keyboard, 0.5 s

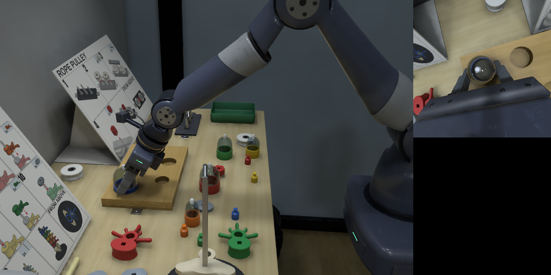R -191 517 790, -51 86 6, 10 -1 100, 56. Base. Camera 558, 0 45 89, 100 0 0

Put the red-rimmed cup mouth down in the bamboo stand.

> z15
